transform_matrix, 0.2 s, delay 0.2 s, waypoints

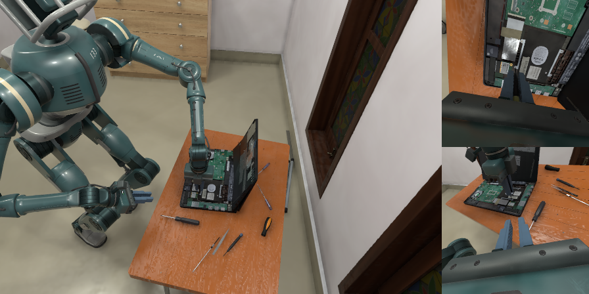R 393 -85 132, 52 71 -48, 80 -60 -1, 14. L 505 91 63, 1 1 -100, 93 38 1, 9. Base. Camera 894 -559 1069, -30 64 -71, 88 47 5
right matrix: 0.289 0.802 0.523 0.393 0.380 -0.598 0.706 -0.085 0.879 -0.006 -0.477 0.132; gripper: 0.014
left matrix: -0.379 0.926 0.008 0.505 0.926 0.379 0.007 0.091 0.004 0.010 -1.000 0.063; gripper: 0.009
base: 0.000 0.000 0.000

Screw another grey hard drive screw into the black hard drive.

right matrix: 0.291 0.804 0.519 0.393 0.378 -0.595 0.709 -0.085 0.879 -0.010 -0.477 0.132
left matrix: 0.314 0.949 0.008 0.504 0.950 -0.314 0.005 0.091 0.007 0.006 -1.000 0.061; gripper: 0.001
